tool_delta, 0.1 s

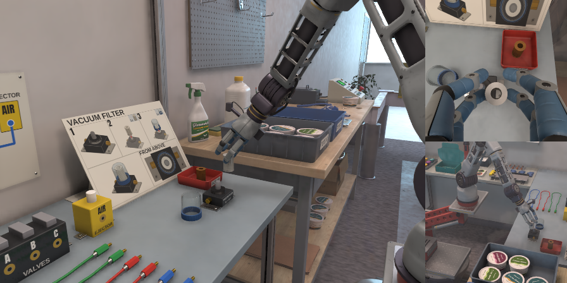R 38 302 945, -54 80 25, 42 0 91, 20, tips 18 -18 146, 18 18 146, -18 22 148, -18 -22 148. Camera 451, 0 27 96, 100 1 0

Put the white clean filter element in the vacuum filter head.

R509467516504500494501t500500500i500500500m500487496r500513496
